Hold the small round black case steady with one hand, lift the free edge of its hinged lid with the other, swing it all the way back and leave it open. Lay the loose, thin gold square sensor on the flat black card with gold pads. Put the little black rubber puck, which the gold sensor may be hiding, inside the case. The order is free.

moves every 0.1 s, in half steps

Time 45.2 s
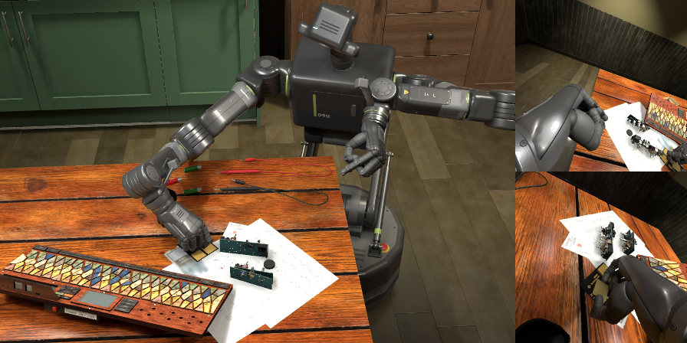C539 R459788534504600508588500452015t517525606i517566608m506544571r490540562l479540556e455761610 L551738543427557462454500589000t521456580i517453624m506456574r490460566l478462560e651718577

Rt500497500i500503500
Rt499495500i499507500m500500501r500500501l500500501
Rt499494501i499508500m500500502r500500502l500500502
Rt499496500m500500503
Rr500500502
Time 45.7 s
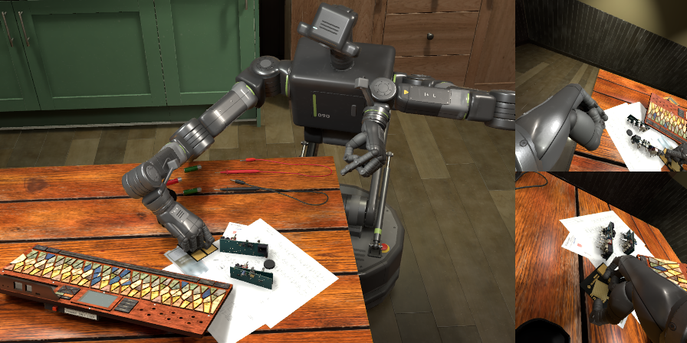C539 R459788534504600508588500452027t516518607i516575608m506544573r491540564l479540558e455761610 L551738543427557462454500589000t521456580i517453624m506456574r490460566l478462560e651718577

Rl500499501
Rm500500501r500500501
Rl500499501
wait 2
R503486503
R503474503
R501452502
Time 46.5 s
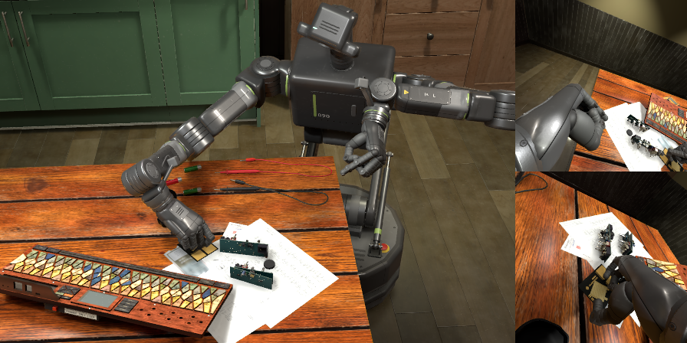C539 R459786535504600508588500452027t516518606i516576608m506544574r491540565l479539559e455759610 L551738543427557462454500589000t521456580i517453624m506456574r490460566l478462560e651718577

R503436500
R510420499497496503500
R516420497493492504500
R516438497493492504500
R511460498
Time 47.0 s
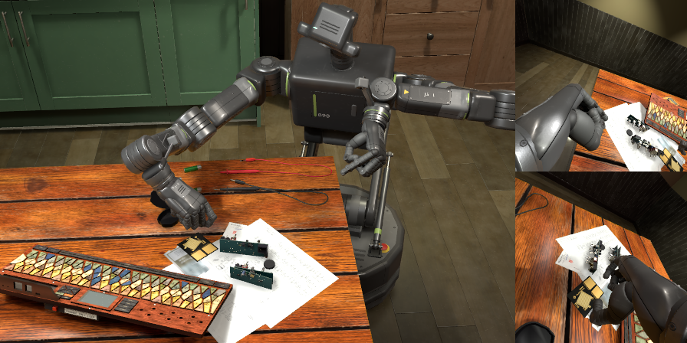C539 R461769533503600504590500456027t516518606i516576608m506544574r491540565l479539559e457749607 L551738543427557462454500589000t521456580i517453624m506456574r490460566l478462560e651718577

R507480499498498501500
R504492502498498501500
hold
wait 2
Ri500501500
Rt501498506i499505507
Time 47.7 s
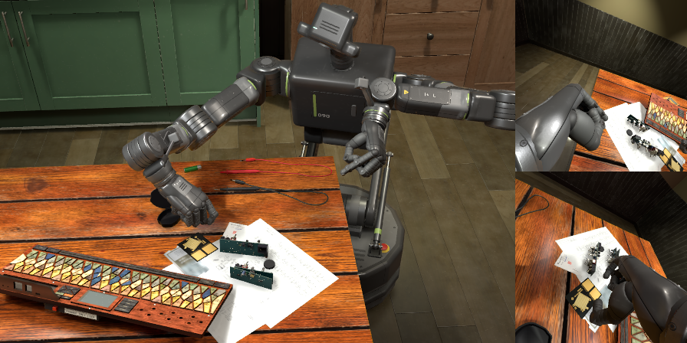C539 R462766533502600503590500457027t516518606i516576608m506544574r491540565l479539559e458748606 L551738543427557462454500589000t521456580i517453624m506456574r490460566l478462560e651718577

Rt503490514i498515515
Rt500479517i498524515
Rt498475511i500523508
Rt500480504
Rt499491500
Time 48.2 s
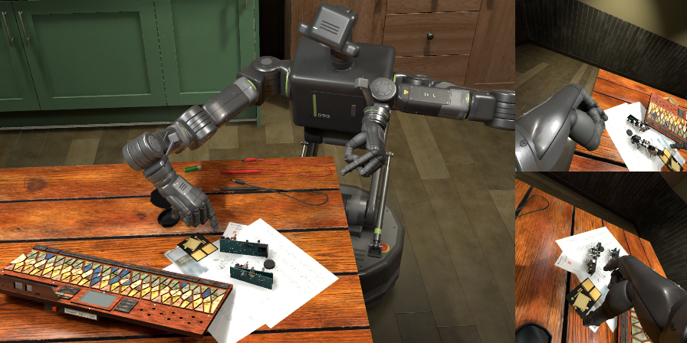C539 R462767533502600503590500457069t517490624i515605624m506544574r491540565l479539559e458748606 L551738543427557462454500589000t521456580i517453624m506456574r490460566l478462560e651718577

Rt499496499
hold
R504498502t499504501i500497501
R510498499498498501500t500510501i500491501
R520498496497494500500t500515501i500489501
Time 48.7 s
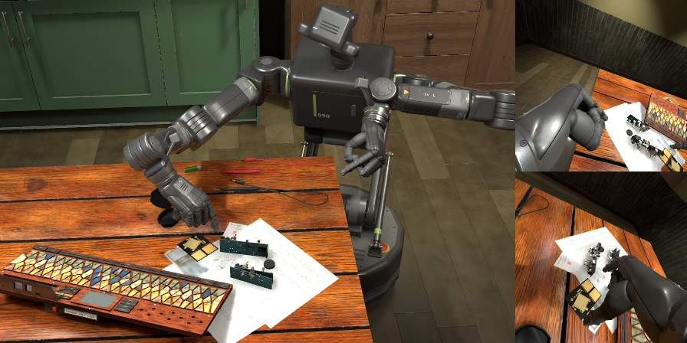C539 R463767533501600503591500458061t515495625i515599625m506544574r491540565l479539559e458748606 L551738543427557462454500589000t521456580i517453624m506456574r490460566l478462560e651718577

R532496491496490501500t500513500i500488500
R544496486493486501500t500511500i500488500
R560496480491482502500t500512500i500487500
R571498478490478501500t500514500i500487500e530496480
R577498476489478502500t500502500i500498500
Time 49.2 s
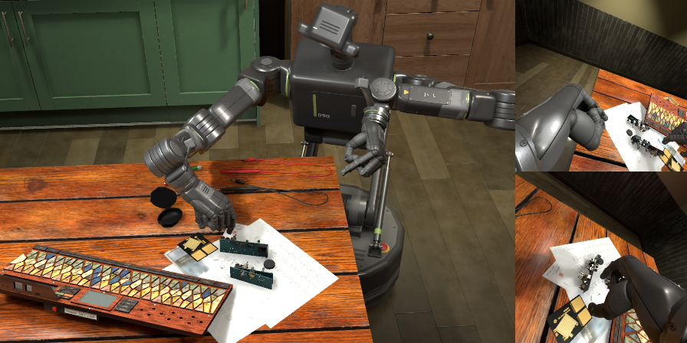C539 R476767528501600497596499472032t515515625i515580625m506544574r491540565l479539559e463748602 L551738543427557462454500589000t521456580i517453624m506456574r490460566l478462560e651718577

R576496475489476502500t500502500i500498500m500500499r499500499l500501499
R579496472489476502500i500497500m501500500r500500501l500501500
R576496475489476502500t500503500i500495500m500500501r500500501
R577498476489476502500t500504500i500495500m500500501r500500501l500500501
R574498476489476502500t500501500i500500501
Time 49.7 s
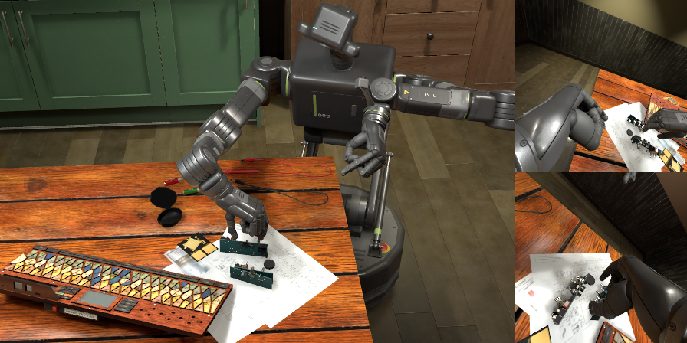C539 R496766520501599487600499493028t515517625i515576625m506544575r490540566l478540560e474746596 L551738543427557462454500589000t521456580i517453624m506456574r490460566l478462560e651718577

R568504478490478503500t500503500i500497500m500500498r500500499l500500499
R558512482491482502500i500498500m500500499r499500500l501500500
R536522490493490501500t500503499i500496499r500500499l501500499
R516528497t500501500i500499500m500500501r500500501l500499501
R503528503499498498500
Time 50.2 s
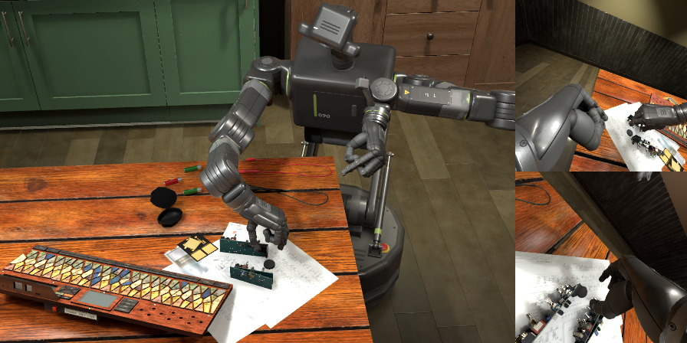C539 R506771516501598481600500504024t515519624i515574625m506543574r490540566l479539559e483746593 L551738543427557462454500589000t521456580i517453624m506456574r490460566l478462560e651718577

R501518504i500501500
R501506504500500500500
hold
hold
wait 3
R500498506
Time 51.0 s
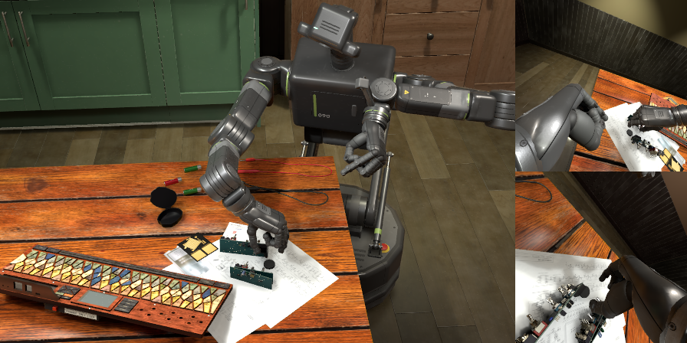C539 R507773516501598481600500504025t515519625i515574625m506544574r490540567l478539560e483748593 L551738543427557462454500589000t521456580i517453624m506456574r490460566l478462560e651718577

hold
hold
R498498504
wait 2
R501506504
R501516504
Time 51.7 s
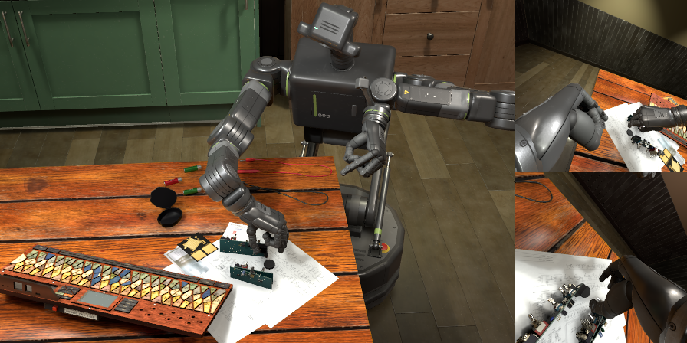C539 R506774516501598481600500504025t515519625i515574625m506544574r490540567l478539560e482748594 L551738543427557462454500589000t521456580i517453624m506456574r490460566l478462560e651718577

R500528503
R500530503
R500530503
R501526504
R501522504
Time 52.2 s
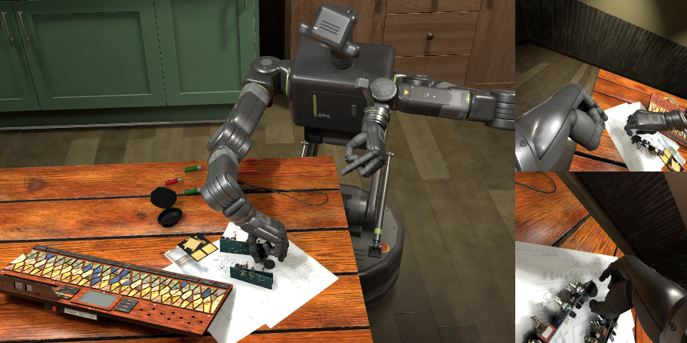C539 R507781516501598481600500504025t515519625i515574625m506544574r490540567l478539560e481754594 L551738543427557462454500589000t521456580i517453624m506456574r490460566l478462560e651718577

R498516504
R498508504
hold
hold
Rt500504500i500498500
Rt500506500i500496500
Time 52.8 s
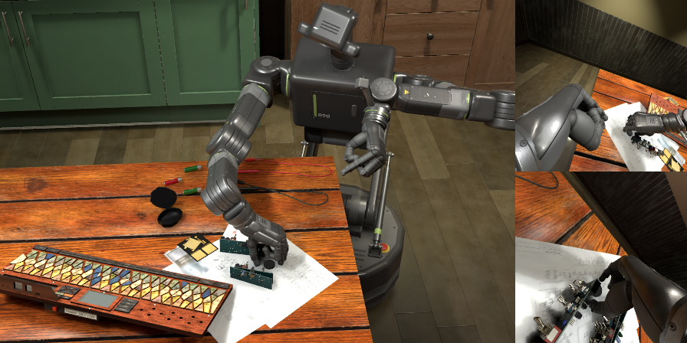C539 R506784516501598481600500504025t515519625i515574625m506544574r490540567l478539560e481756594 L551738543427557462454500589000t521456580i517453624m506456574r490460566l478462560e651718577

Ri500496500
Rt500506500i500496500
Rt500505500i500496500
Rt500505500i500496500
Rt500505500i500496500
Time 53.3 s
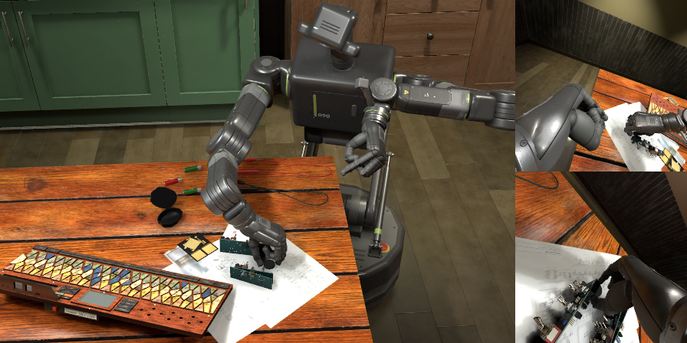C539 R506784516501598481600500504015t515526625i515569625m506543574r490540567l478539560e481756594 L551738543427557462454500589000t521456580i517453624m506456574r490460566l478462560e651718577

Rt500506500i499496500
Ri500496500
Rt501504499r500500499l501500499
Rt501509497i501492498m500500497r500500497l501501498
Rt501509498l501500497
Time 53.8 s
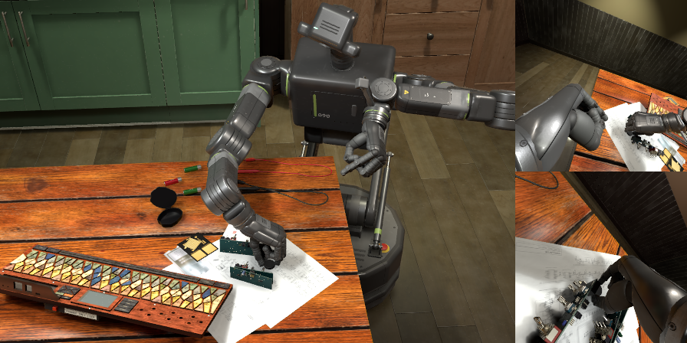C539 R506784516501598481600500504010t515529625i515566626m506544574r490540566l479539559e481756594 L551738543427557462454500589000t521456580i517453624m506456574r490460566l478462560e651718577

Rm500500497r500500497
Rm500500497r500500497l500500497
Rm500500497r500500497
Rm500500497l500501498
hold
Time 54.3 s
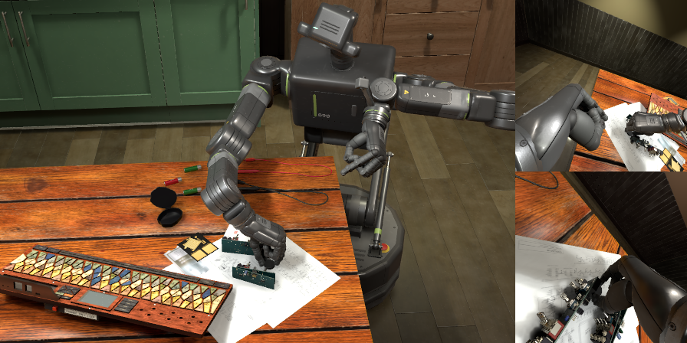C539 R506784516501598481600500504009t515530625i515565625m506544569r490540561l479539555e481756594 L551738543427557462454500589000t521456580i517453624m506456574r490460566l478462560e651718577

Rm500500498r500501498l500501498
R500496503
R500492503
R501482502
R501472504
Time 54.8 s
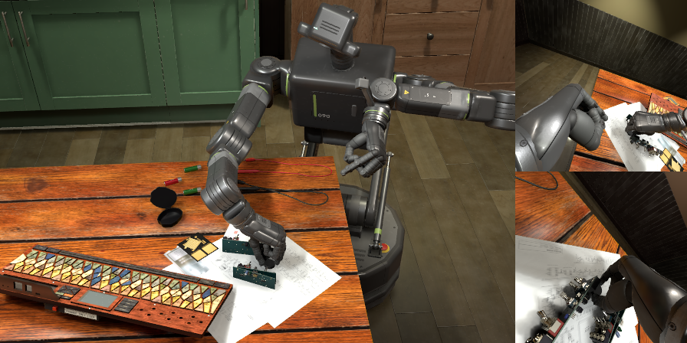C539 R506783516501598481600500504009t515530625i515565625m507544567r490541559l478540553e481755594 L551738543427557462454500589000t521456580i517453624m506456574r490460566l478462560e651718577

R501460504
R500448503
R500442503
R501452504
R501468504
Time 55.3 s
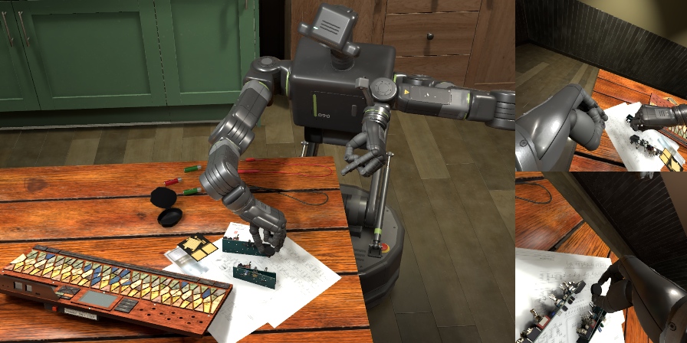C539 R506772516501598481600500504009t515530625i515565625m507544567r490541559l478540553e483746593 L551738543427557462454500589000t521456580i517453624m506456574r490460566l478462560e651718577

R500484503
R498492504
hold
Rr500501500
Rt499497501i499504502m500500505r500500505l501499505
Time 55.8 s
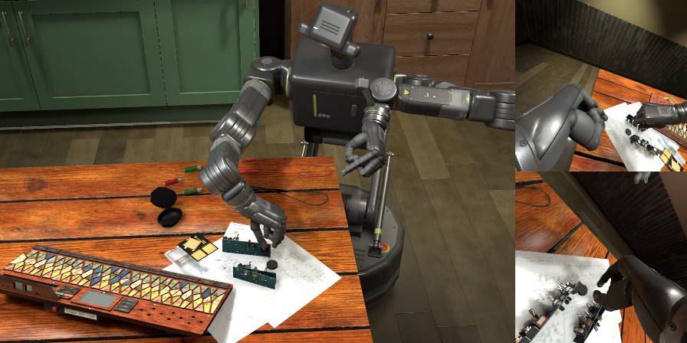C539 R506769516501598481600500504000t516538623i516559624m507544567r490541559l478540553e484745593 L551738543427557462454500589000t521456580i517453624m506456574r490460566l478462560e651718577

Rt500501501i500500502m500500508r500499507l501499506
Ri500499501
Rt500504500i501494500
Rt500505500i501494500l500500501
Ri500495500
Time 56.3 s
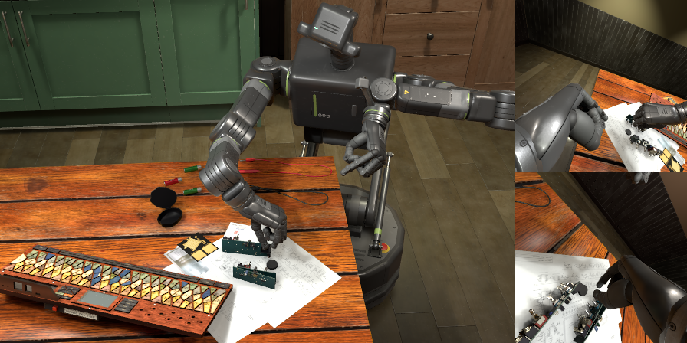C539 R506769516501598481600500504000t515539624i516558626m507544574r490540566l479539559e484745593 L551738543427557462454500589000t521456580i517453624m506456574r490460566l478462560e651718577

Rt500504500i501494500
Rt500502499i500497499
Rt500506498i501492498m500500497r500501498l500500498
Rt500507498i501492497r500500497l500500497
Rt500507498i501496498m500500497
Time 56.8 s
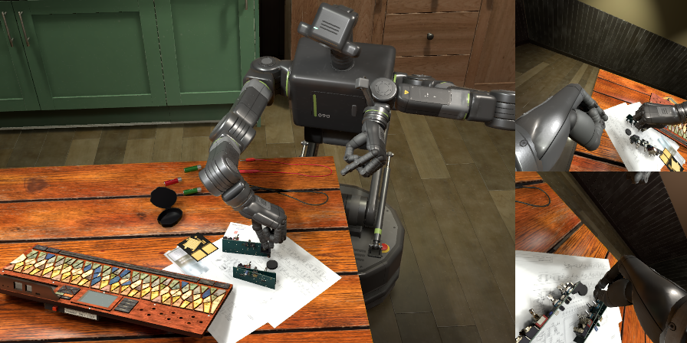C539 R506769516501598481600500504000t515541625i517551626m507544573r490540565l479539559e484745593 L551738543427557462454500589000t521456580i517453624m506456574r490460566l478462560e651718577

Rt500504499i500499499m500500497r500500497l500501498
Rt500503499i500501500m499500500r500501500l500500501
Rt500502499m500500502r500500502
Rm500500503l500499502
Rt500503499
Rt500504499m500500501r500500501l500500501
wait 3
